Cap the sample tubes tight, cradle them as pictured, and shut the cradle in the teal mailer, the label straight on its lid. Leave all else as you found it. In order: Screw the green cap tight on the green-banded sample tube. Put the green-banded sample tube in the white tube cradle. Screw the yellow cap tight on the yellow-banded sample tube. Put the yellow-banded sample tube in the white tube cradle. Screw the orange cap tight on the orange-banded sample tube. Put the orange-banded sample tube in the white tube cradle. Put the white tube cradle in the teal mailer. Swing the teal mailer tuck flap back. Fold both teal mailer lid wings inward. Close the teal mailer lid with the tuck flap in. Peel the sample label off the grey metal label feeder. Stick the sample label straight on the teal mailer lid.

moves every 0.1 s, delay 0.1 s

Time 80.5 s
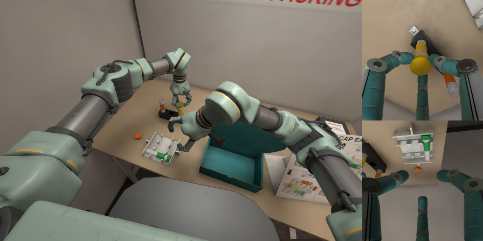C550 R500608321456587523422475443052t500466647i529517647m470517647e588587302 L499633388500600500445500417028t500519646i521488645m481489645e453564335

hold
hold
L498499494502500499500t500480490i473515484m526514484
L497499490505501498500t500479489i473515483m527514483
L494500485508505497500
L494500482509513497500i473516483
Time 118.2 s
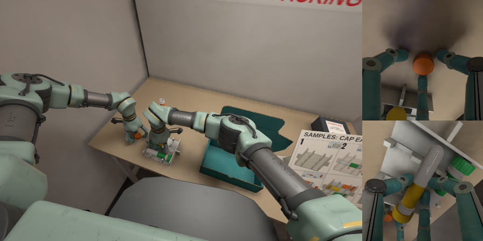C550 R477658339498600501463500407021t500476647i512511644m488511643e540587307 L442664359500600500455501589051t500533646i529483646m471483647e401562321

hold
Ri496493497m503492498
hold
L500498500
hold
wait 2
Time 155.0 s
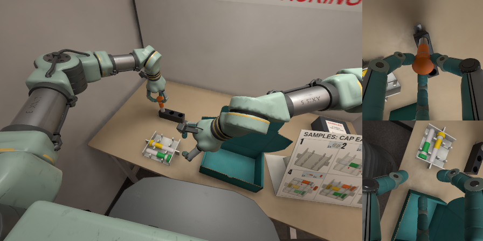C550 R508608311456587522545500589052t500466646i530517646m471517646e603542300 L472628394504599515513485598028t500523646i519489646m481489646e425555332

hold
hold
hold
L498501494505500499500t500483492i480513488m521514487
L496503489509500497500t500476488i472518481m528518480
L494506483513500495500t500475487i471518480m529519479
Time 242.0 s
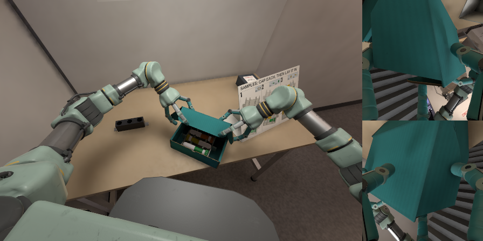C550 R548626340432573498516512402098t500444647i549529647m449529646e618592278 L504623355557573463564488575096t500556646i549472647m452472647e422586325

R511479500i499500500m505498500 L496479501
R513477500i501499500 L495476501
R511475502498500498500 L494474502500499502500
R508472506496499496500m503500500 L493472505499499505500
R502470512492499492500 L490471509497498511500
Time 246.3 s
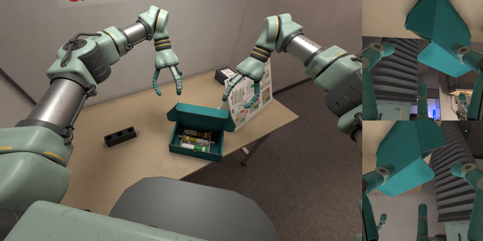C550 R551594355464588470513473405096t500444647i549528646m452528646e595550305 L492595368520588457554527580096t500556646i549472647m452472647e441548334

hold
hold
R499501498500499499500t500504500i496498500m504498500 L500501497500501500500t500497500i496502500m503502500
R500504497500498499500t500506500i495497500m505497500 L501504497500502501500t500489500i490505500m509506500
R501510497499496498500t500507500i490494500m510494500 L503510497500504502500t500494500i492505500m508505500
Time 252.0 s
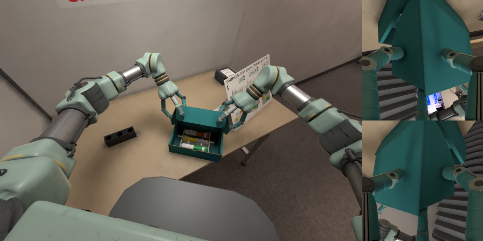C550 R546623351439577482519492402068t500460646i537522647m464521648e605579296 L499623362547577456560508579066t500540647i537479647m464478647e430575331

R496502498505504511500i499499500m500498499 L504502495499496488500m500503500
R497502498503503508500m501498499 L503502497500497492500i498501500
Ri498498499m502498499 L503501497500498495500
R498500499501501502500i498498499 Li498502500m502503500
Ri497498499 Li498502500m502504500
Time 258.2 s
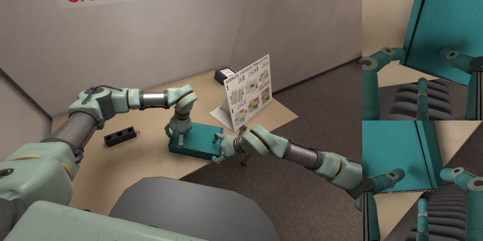C550 R543646328473589537541546421064t500460646i534520646m466520646e620596272 L497645342489599491579514560063t500539646i534480646m466480646e435580331

R500511505
R500507507 Lt500504501
R502503509500499500500
R503500511500498500500
R506499513500497500500
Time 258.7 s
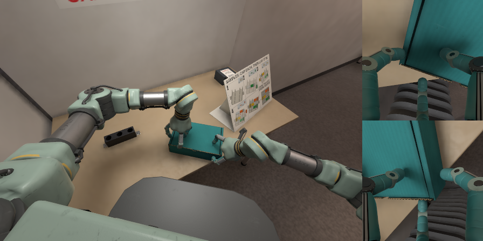C550 R543650330470587540540549423064t500460646i534520646m466520646e620599269 L497645342489599491579514560063t500539647i534480646m466480646e435580331

R507499514500496500500
R508499515500496500500 Lt500503500
R507498516501496500500m501498500
R507498516501496500500
R506498516501496500500
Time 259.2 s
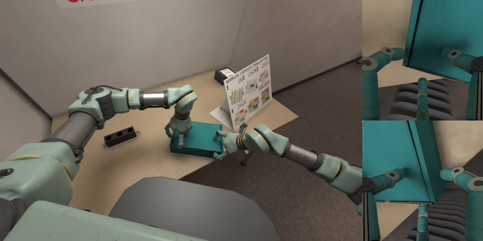C550 R546650337468587538545549426065t500460646i534520646m464521647e620596271 L497645342489599492579514560065t500543647i534480646m466480646e435580331

R505498516500496500500 Lt500499500
R504498516500496500500m502497500
R503498516500496500500 Lt500498500
R503499514500497500500m503497500 Lt500497500
R502499511500498500500
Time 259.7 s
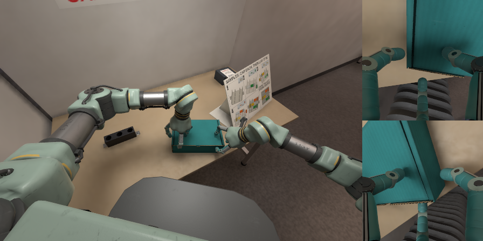C550 R548650344466587536549549429064t500460646i534520646m465520647e619595274 L497645342489599492579514560065t500542647i534480646m466480646e435580331

R501499506
R500498503501499500500 Lt500498500
hold
hold
hold
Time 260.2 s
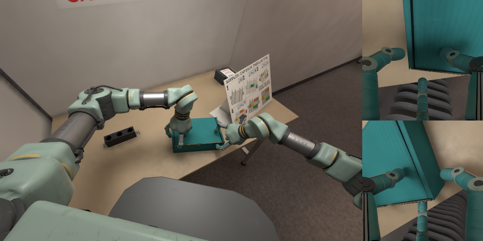C550 R549650346465586536551550430064t500460646i534520646m466520647e619594275 L497645342489599491579514560063t500540647i534480646m466480646e435580331

hold
Rm502499499
hold
R499499500
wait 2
Rm501499499
Rm501499500
Ri499500500 Lt500498499
R501496498t500509500i492496500m500500501 L499496499t500490499i492504500m507505500
R502494496t500511500i490494500 L499491499t500488500i490506500m510506500
R506488492t500512500i490494500 L498482499500501499500t500489500i490506500m510506500
R509481487t500511500i490494500 L496474499501501498500t500489500i490506500m510506500
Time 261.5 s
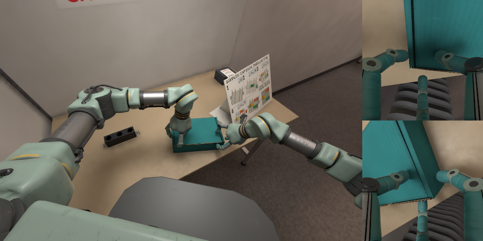C550 R550649345465586536551550430050t500471646i526515646m466520647e620594274 L497643342489599491579514559042t500528646i526485646m474485646e435579331

R515472484500501499500t500503499i496498499m506496499 L490472500502504494500t500489500i490506500m510506500
R520464484500503499500t500512495i484491492m522487493 L483476501504506488500t500489500i490506500m510506500e463497493
R527456488499507499500t500504500i496498500m507496499 L473482501506510483500t500497499i495503498m505503498e444506484
R533448494499510499500t500501502i500500502m508496501 L465484501508513478500t500487494i483510491m517510491
R538442499499513498500 L460485502510515475500t500499499i498501499m502501499
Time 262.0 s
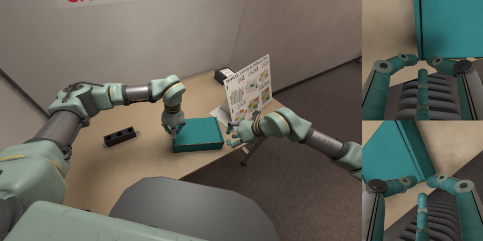C550 R559634340468587538546549426027t500480646i516509645m478513645e628584268 L490634343506600498586496551011t500514644i512493644m488493644e417577327

R541438503500515498500t500510495i487492493m515491494 L458485502512515474500t500490495i487507493m513507493
R543436504500516498500t500501500i500500501m502499500 L459486502513514476500t500504504i505497505m496497505
R544435504500516498500t500504499i495497498m505497498 L463486502513513478500t500496499i495503498m505503498
R545435504501516498500t500511496i488493493m513492493 L470489502511511482500t500494497i491505495m509505495
R545436504501517498500t500497501i505503502m498501502 L479492501508508487500t500504502i504498503m496497503
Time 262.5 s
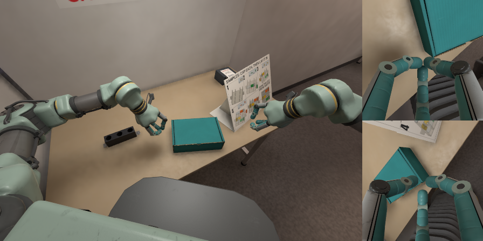C550 R577610342479587544532548418014t500484645i511506644m486508644e635572265 L476629344538592510587461530000t500509644i507496643m493496643e392580311

R544439504501516498500t500493503 L488495500505504492500i506496504m494496504
R541442504501515499500
R533452503502512499500
R524465502501509499500 L500499499
R514479500501505499500
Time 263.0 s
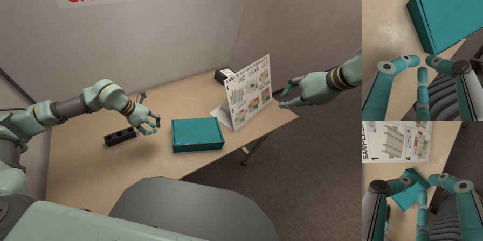C550 R594586345490587549514550414023t500481647i517510646m483509646e638558261 L472627345547587513584451523012t500514647i512493647m488493647e383580303

hold
hold
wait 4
L500498500
hold
hold
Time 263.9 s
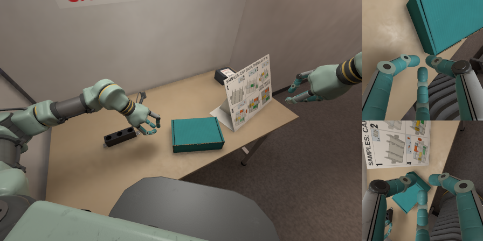C550 R597582345492587549512550414023t500480647i517510646m483509646e638555261 L472627345547587513584452524012t500514647i512493647m488493647e383580303

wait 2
B501497502
B502492506
B503485510
B505479514
B507473518
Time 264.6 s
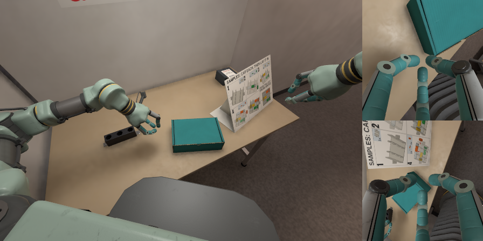C550 R597582345493587549512550414023t500480647i517510646m483509646e640555261 L472627345547587513584451524012t500514647i512493647m488493647e385580303

B508468522
B509463525
B511458529
B513453532
B514449535
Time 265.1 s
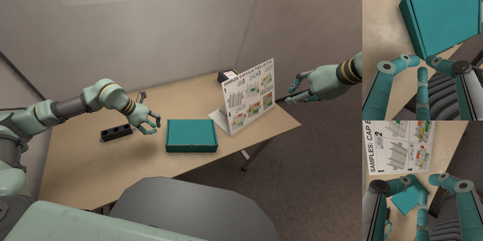C550 R597582345493587550512550414023t500480647i517510646m483509646e641555263 L472627346547587513584451524012t500514647i512493647m488493647e386580302

B515445538
B516441541
B517438543
B518435545
B518432546
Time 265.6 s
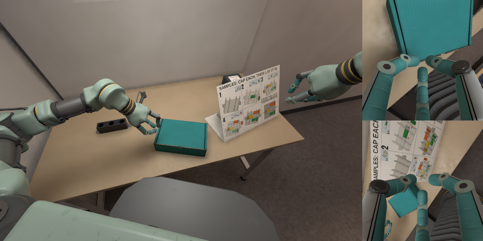C550 R597582345493587549512550414023t500480647i517510646m483509646e639555261 L472627346547587513584451524012t500514647i512493647m488493647e384580303

B519430548
B520429549
B520429550
B520428550
L499499500 B520428550
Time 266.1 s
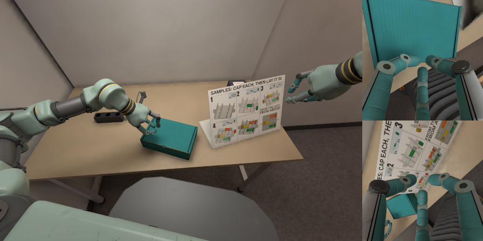C550 R597582345492587550512550414023t500480647i517510646m483509646e638555262 L472627346547587513584452524012t500514647i512493647m488493647e383580303

B520428549
B520429549
B520430548
B519432547
B518435545
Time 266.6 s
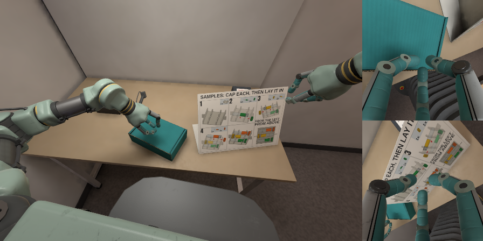C550 R597582345492587550512550414023t500480647i517510646m483509646e638555262 L472627346547587513584452524012t500514647i512493647m488493647e383580303

B517438543
B516441540
B515445538
B514449535
B512453532
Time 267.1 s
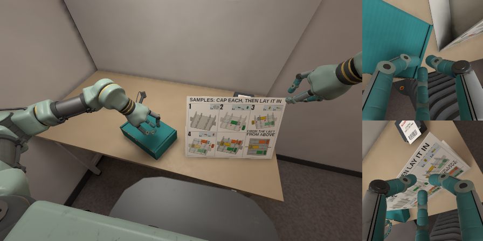C550 R596583345492587549512550414023t500480647i517510646m483509646e638555261 L472627346547588513584452524012t500514647i512493647m488493647e382580303

B511458529
R498498499 B510463526
B508468522
B506474518
B505480514
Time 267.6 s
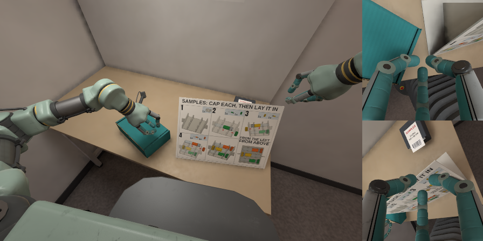C550 R596583345492587549512550414023t500480647i517510646m483509646e638555261 L471627345547588513584452524012t500514647i512493647m488493647e382579303

B504485510
B502491506
hold
hold
R503501501502499501500
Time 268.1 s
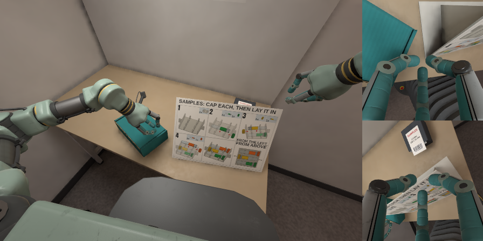C550 R596583345492587549512550414023t500480647i517510646m483509646e637555261 L471627345547588513584452524012t500514647i512493647m488493647e382579302

R513506504504499503500
R529515509508498506500
R542523514511496509500
R550531517514495512500
R551536518516494514500
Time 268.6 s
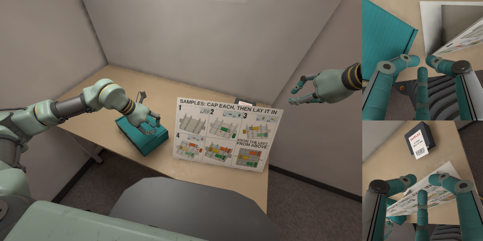C550 R604587348486582555511557418023t500480647i517510646m483510646e641560255 L472627345547587513584451524012t500514647i512493647m488493647e383580303

R540543516519494515500
R525551513520494515500
R508560510521493516500
R497566507521493516500
R489567507521494516500
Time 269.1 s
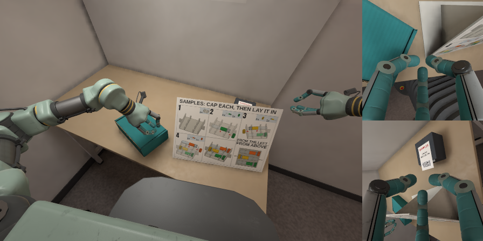C550 R618606356464561571504577436023t500480647i517510646m483510646e642575243 L472627346547587513584452524012t500514647i512493647m488493647e383580303

R485565507520495515500
R479557510516496513500
R474549513513497510500
R469539517509498507500
R467533519507498505500
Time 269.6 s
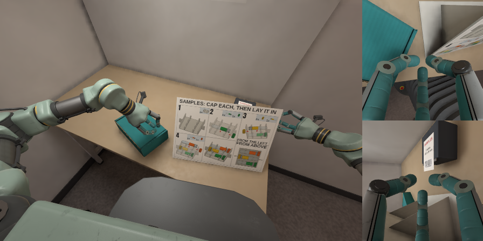C550 R611632360448531579490590458023t500480647i517510646m483510646e630602245 L472627346547588513584452524012t500514647i512493647m488493647e383580303

R467529519505498503500
R469526518504498503500
R476519514503499502500
R484513509
R492505504501500501500
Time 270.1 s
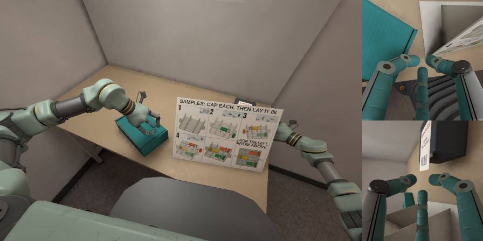C550 R598645368444522580486592465023t500480647i517510646m483510646e617614254 L472627345547587513584452524012t500514647i512493647m488493647e383580303

hold
R499499499501500500500
hold
R499499499
hold
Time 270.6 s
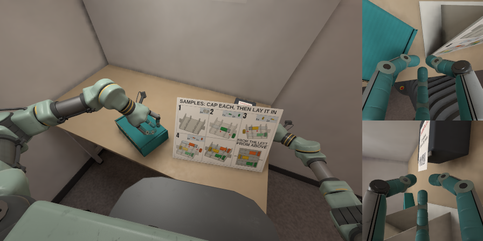C550 R596647369444520580485593466023t500480647i517510646m483510646e614616256 L472627345547587513584452524012t500514647i512493647m488493647e383580303

R498499501
R497501504
R495503509
R493505513501500500500
R491505515
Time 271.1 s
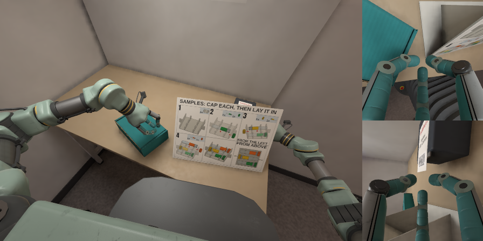C550 R595647371444520580485593466023t500480647i517510646m483510646e613616257 L472627346547587513584452524012t500514647i512493647m488493647e383580303

R489505515501500499500
R489502515
R489501513
R489500513
R489500512
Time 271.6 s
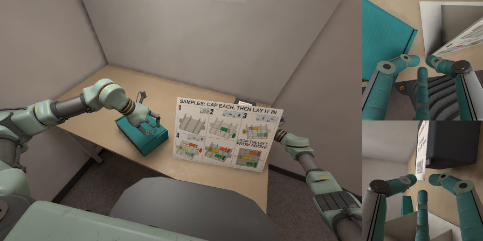C550 R591650378444520580486593467023t500480647i517510646m483510646e608616265 L472627345547587513584452524012t500514647i512493647m488493647e383580303

R489499512
R490499510
R493499507
R495499505
R498498502
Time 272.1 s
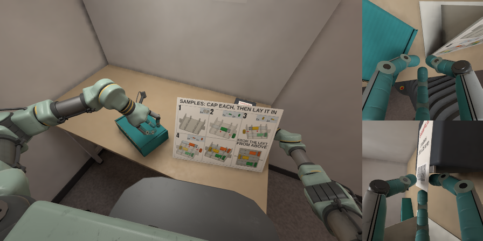C550 R587650383444520580486593467023t500480647i517510646m483510646e604615270 L472627345547587513584452524012t500514647i512493647m488493647e383580303

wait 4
R500498498
hold
hold
R500498498t500504500i497498500m503498500
Rt500505500i496498500m504498500
Rt500505500i496498500
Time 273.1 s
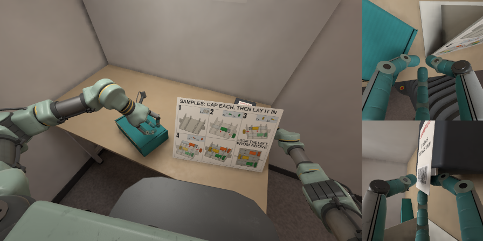C550 R587650384444520580486593467022t500481647i517510646m484509646e603615271 L472627345547587513584452524012t500514647i512493647m488493647e383579303

Rt500505500i496498500m504498500
Rt500505500i496498500m504498500
Rt500505500i496498500m504498500
Rt500505500i496497500m504497500
Rt500500499i496497500m499500500
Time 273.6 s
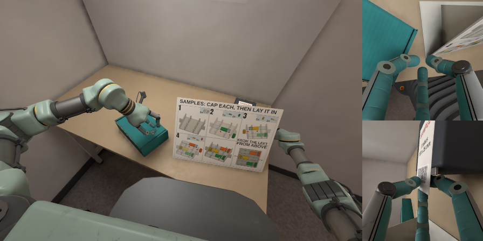C550 R587650384444520580486593467009t500489647i511506647m489507647e603615271 L472627345547587513584452524012t500514647i512493647m488493647e383579303

Rt500499499i495497500
Ri495497500
Rt500505498i497498497m505496497
Rt500509497i493496495m510493495
Rt500510496i492496494m512493494
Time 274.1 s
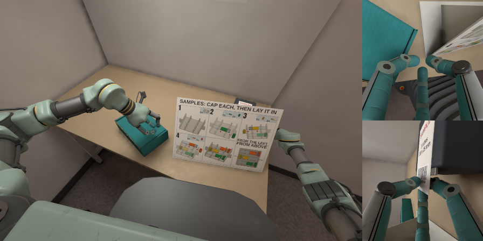C550 R587650384444520580486593467004t500489647i505503647m489507647e603615271 L472627345547587513584452524012t500514647i512493647m488493647e383580303

R501496498499500501500t500510495i491495493m512492493
R500494498498500502500t500512494i489494492m511491493
R500489497495500503500t500512493i488493491m513491491
R501484496492500504500t500513493i486492490m515490490
R501478495489500504500t500515491i484491488m516489488
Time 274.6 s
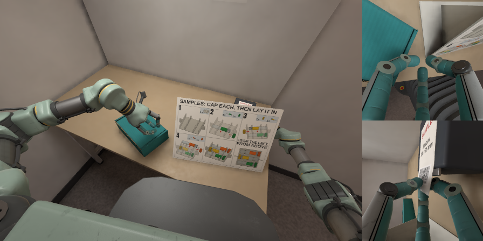C550 R587648383443521580484592464000t500491646i505503645m493505645e606614270 L472627345547587513584452524012t500514647i512493647m488493647e383579302

R503473494488500505500m516489488
R505469495487500506500t500510495i489494493m511493493
R508466496486500507500
R512464496485499507500
R515461495485499507500
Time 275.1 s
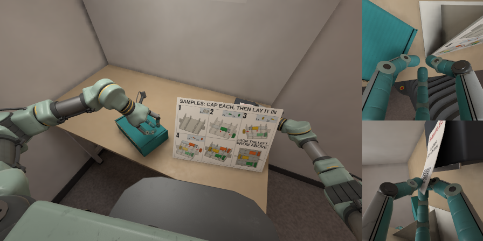C550 R588639382442530576477583449000t500492646i504502645m493505645e614607269 L472627345547587513584452524012t500514647i512493647m488493647e383580303

R518459493485500506500
R520458491486500506500
R525457487487500505500
R529457483488500505500
R533456478489500505500
